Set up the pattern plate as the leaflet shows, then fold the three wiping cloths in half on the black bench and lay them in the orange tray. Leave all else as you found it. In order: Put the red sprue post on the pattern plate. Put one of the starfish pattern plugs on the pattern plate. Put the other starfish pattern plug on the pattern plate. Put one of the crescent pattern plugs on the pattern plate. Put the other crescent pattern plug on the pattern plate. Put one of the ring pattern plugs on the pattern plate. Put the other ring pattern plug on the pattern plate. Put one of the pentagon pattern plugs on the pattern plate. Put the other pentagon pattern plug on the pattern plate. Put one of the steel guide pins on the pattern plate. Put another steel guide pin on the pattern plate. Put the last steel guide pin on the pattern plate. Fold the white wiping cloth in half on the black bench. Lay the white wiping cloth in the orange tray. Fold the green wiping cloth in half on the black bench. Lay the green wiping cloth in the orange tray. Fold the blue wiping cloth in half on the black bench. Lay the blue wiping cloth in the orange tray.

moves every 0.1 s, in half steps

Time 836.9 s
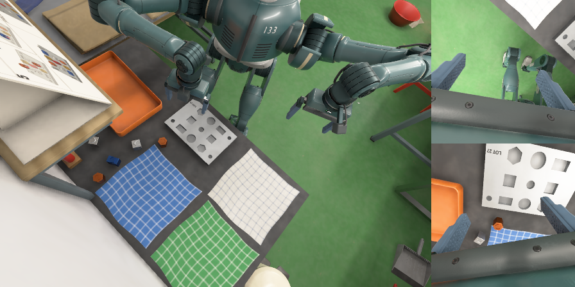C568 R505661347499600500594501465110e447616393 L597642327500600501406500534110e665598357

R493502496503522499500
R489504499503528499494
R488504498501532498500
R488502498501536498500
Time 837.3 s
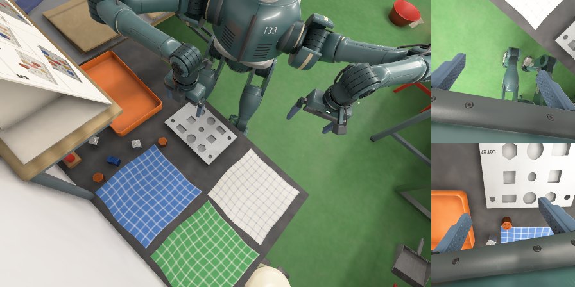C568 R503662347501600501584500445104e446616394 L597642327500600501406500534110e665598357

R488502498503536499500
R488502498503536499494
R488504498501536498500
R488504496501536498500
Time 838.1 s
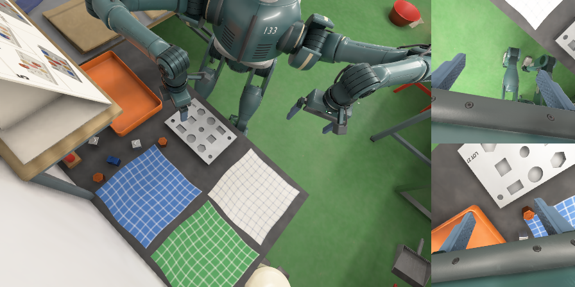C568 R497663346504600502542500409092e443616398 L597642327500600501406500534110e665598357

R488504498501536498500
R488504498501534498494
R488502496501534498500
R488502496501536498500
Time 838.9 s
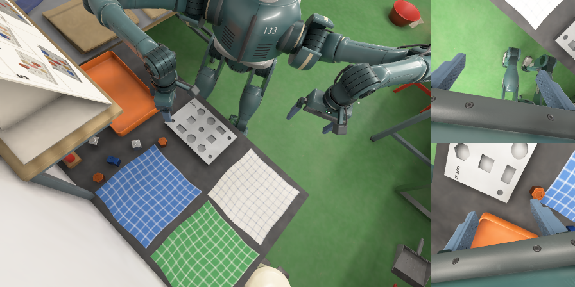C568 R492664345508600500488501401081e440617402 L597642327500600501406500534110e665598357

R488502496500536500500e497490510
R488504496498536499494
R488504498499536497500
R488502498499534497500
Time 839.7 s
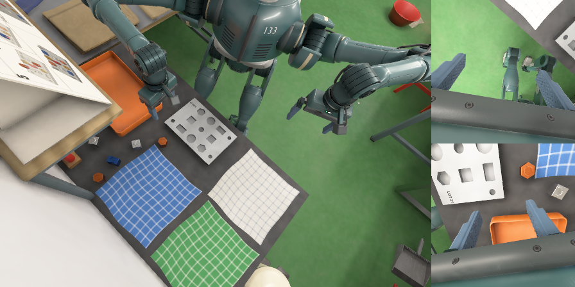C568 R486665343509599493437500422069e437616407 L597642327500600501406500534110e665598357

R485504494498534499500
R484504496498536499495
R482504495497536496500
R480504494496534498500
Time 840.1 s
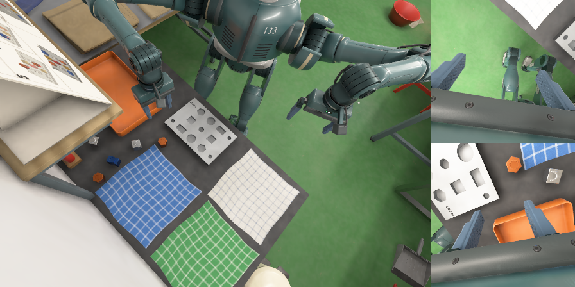C568 R483666342509599489418500442064e436617410 L597642327500600501406500534110e665598357

R479506493496534498500e494496515
R477506493495536497494
R473506491495536497500
R472506490495534497500
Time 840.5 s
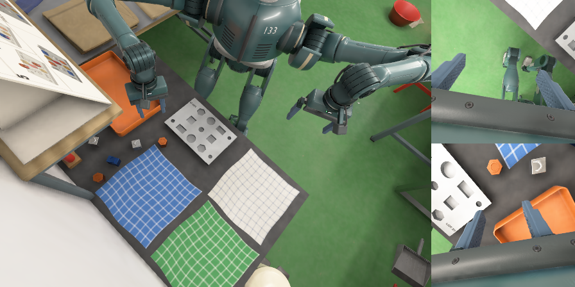C568 R477668340507598483406501466058e435617413 L597642327500600501406500534110e665598357

R470508489492534498500
R468508488491534500495
R465508489491534500500
R462508487491534500500
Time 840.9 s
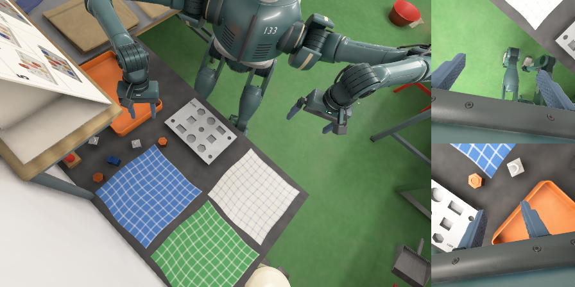C568 R470670338502597475400500492053e433619417 L597642327500600501406500534110e665598357

R460510486491534500500
R458510485489534499495
R458510485488534501500
R458510485489534503500
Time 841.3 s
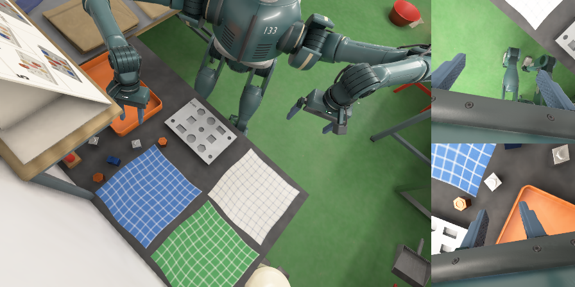C568 R460672334494595468402500519048e432621420 L597642327500600501406500534110e665598357

R459510483489534503500e499496506
R456510484489534503500e500500500
R456508484489534503500e500502500
R456512484491534504500
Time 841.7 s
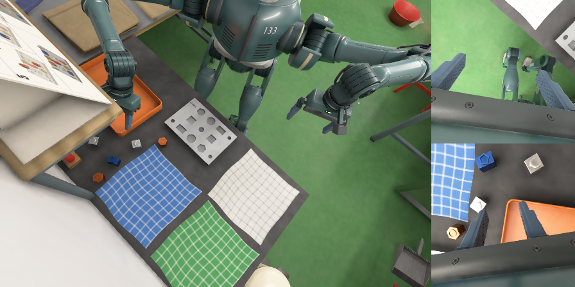C568 R451674331483592464410501544048e432621420 L597642327500600501406500534110e665598357

R454510481492534507500
R450512479492534507500
R443514475493534505500
R436514471493532505492
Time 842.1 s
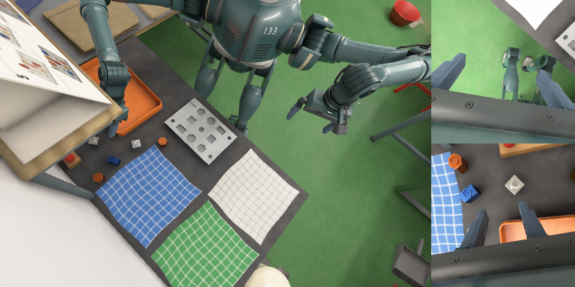C568 R439677325470588465425500566046e433622417 L597642327500600501406500534110e665598357

R437514470495528506500
R441512470495522504500
R456510475496514503500
R474506484499508502500
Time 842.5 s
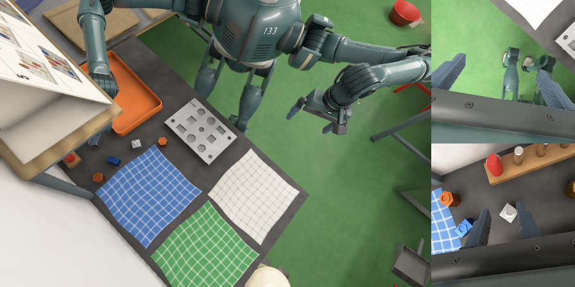C568 R428679319462587467435500576040e434623411 L597642327500600501406500534110e665598357

R488502494
R496500498500502500500
hold
hold
hold
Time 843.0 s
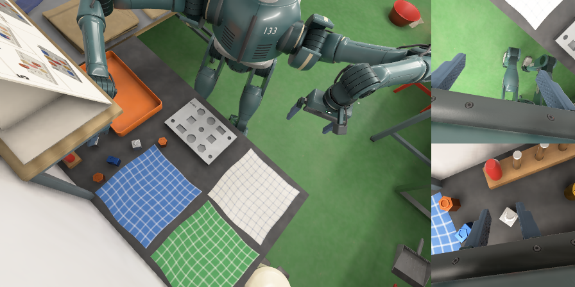C568 R427680319462587468436500577040e435624410 L597642327500600501406500534110e665598357

R496502495
R488504489
R480506478
R472508472
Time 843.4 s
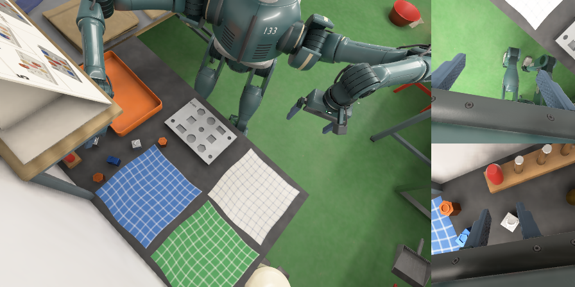C568 R424680316462587468436500577040e436624408 L597642327500600501406500534110e665598357

R468512470
R468514470
R474514473499498502500
R477516479499498502497
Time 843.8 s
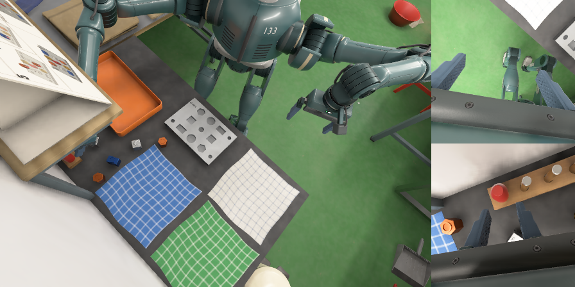C568 R417683310462587468436500577040e438627402 L597642327500600501406500534110e665598357

R481516484
R484516487
R486514488
R486514488
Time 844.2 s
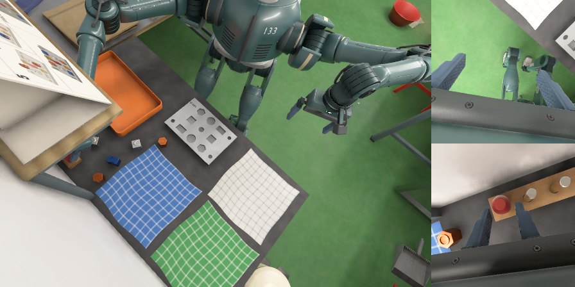C568 R414687306461586468436500577037e440629399 L597642327500600501406500534110e665598357

R491512491
R496508495
hold
R498500499
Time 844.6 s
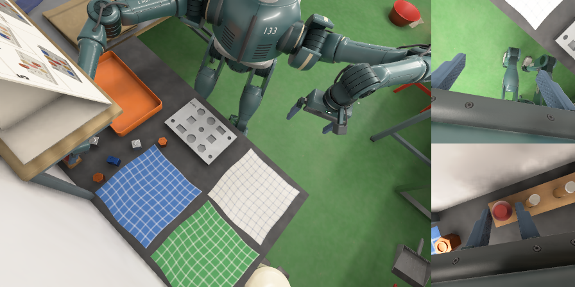C568 R412689305461586468436500577037e441631397 L597642327500600501406500534110e665598357

hold
R500500500
R500500500500500500494
hold
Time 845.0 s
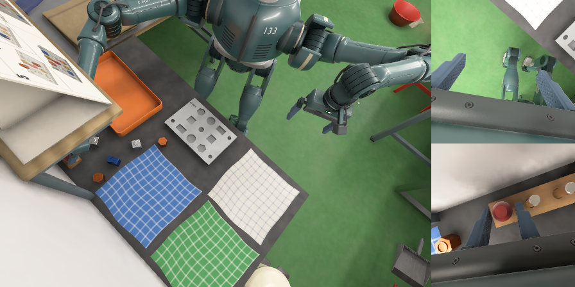C568 R412689305461586468436500577034e441631397 L597642327500600501406500534110e665598357

R500500500500500500494
R502500501500500500494
R500500500500500500494
hold
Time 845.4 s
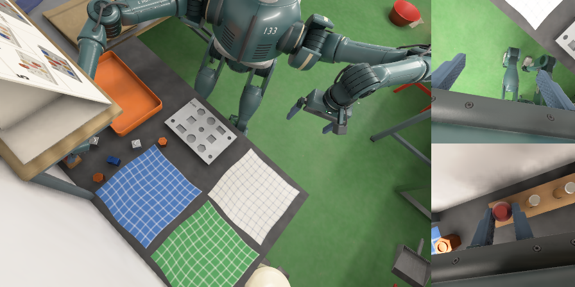C568 R412688305461586468436500577027e441631397 L597642327500600501406500534110e665598357

hold
R500500500500500500494
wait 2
R500498500
R500492500
R500484500
R502478501
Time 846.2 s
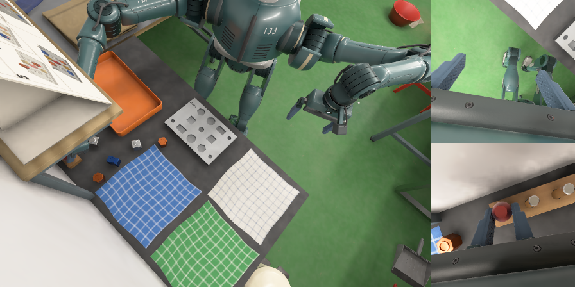C568 R412687305461586468436500577027e441630397 L597642327500600501406500534110e665598357

R504472502
R508470502e499482502
R529476508500498500500e495478511
R554480517500496500500e489478521
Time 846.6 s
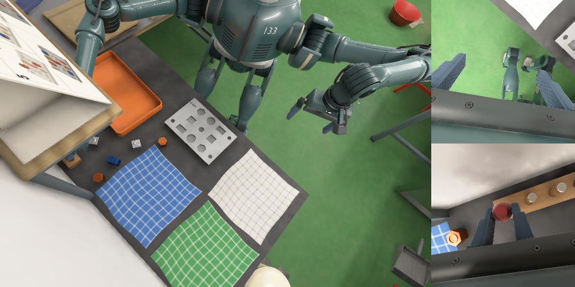C568 R415681306462586467435500576027e440626399 L597642327500600501406500534110e665598357

R568482521501496498500
R572484521501494498500
R578486522500492500500
R584488525502492501500
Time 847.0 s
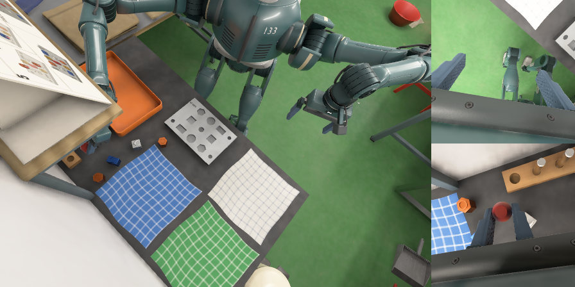C568 R431678311463586466432500573027e438623404 L597642327500600501406500534110e665598357

R588492525503490499500
R593496525501490498500
R594496526500490500500e503488499
R596496527500488500500e507482495
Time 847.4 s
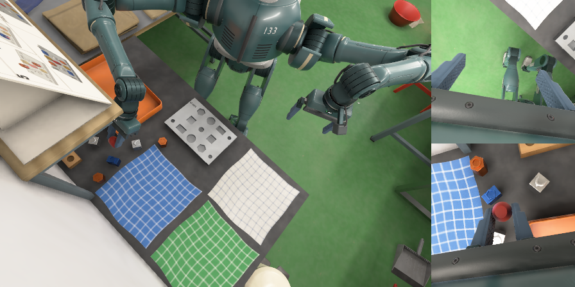C568 R452676317466586463427500568027e438620404 L597642327500600501406500534110e665598357

R596498527501488498500
R594498526501488498500
R594496526500488500500
R594496526500488500500
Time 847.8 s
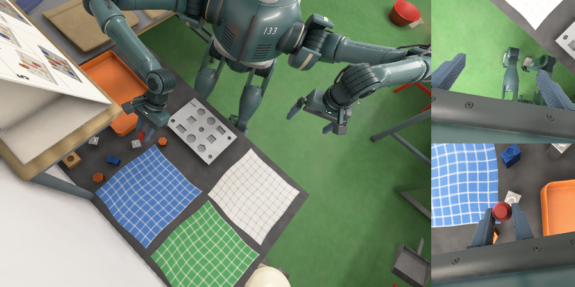C568 R473676323469587460420500561027e441618401 L597642327500600501406500534110e665598357

R594496526500490500500
R595498529501490498500e529482465
R592498527501488498500
R588498525500488500500
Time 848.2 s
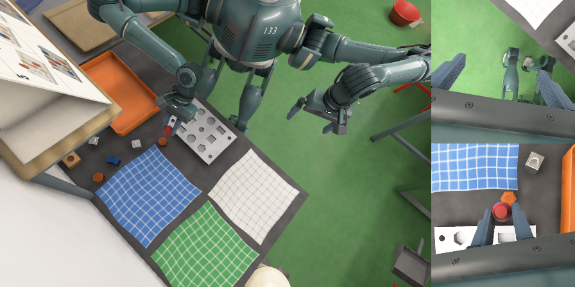C568 R494675330473587458416500554027e447614394 L597642327500600501406500534110e665598357

R580502523500492500500
R569506522500494500500
R561510520501494498500
R553514519501494498500
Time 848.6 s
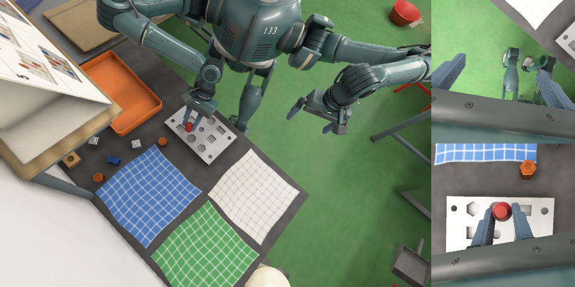C568 R510676335476587456413500549027e454614386 L597642327500600501406500534110e665598357

R550516517500496500500
R544514516500496500500
R532510512
R519506507
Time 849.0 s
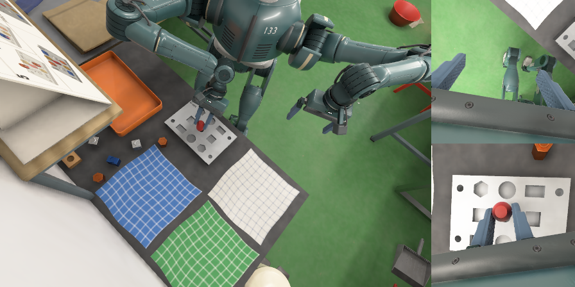C568 R519679338477587456411500546027e460615380 L597642327500600501406500534110e665598357

R510504503
hold
hold
hold
hold
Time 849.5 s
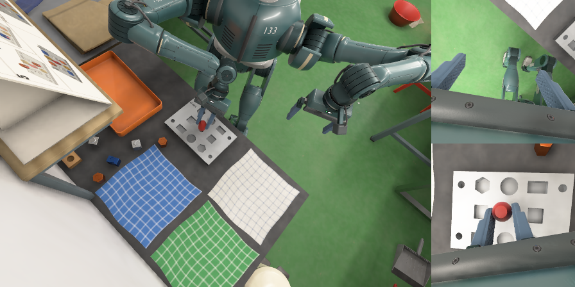C568 R520680338477587456411500546027e461615379 L597642327500600501406500534110e665598357

R499504502
R501508503
R500510504e505498498
R500510504
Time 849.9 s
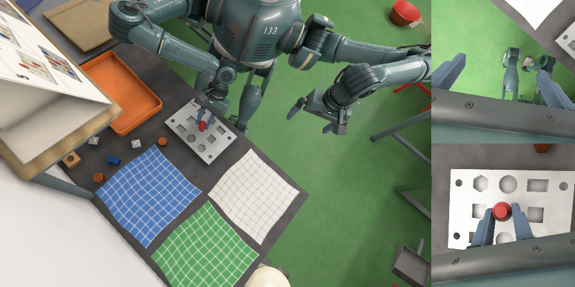C568 R520682339477587456411500546027e462615379 L597642327500600501406500534110e665598357

R500510504
R501508503
R501504503
hold
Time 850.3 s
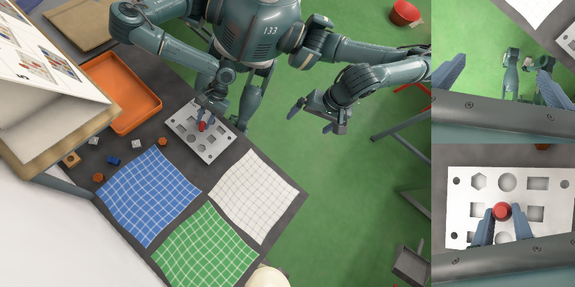C568 R520683340477587456411500546027e462616379 L597642327500600501406500534110e665598357

hold
R500500500
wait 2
R500502500
hold
R500506500
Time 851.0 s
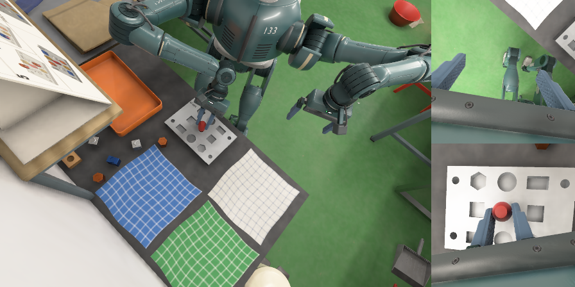C568 R520684340477587456411500546027e462616379 L597642327500600501406500534110e665598357

R500508500
R500510500
R500510500
R500510500
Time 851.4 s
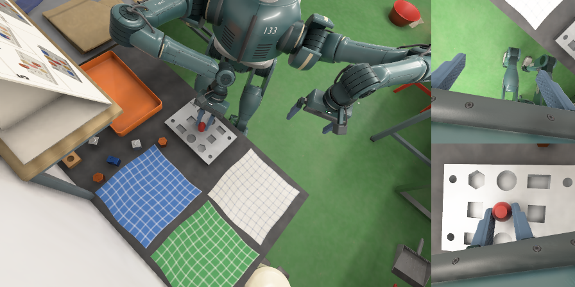C568 R520686340477587456411500546027e462617378 L597642327500600501406500534110e665598357

R500508500
R500506500
R500504500
R500502500499500502500
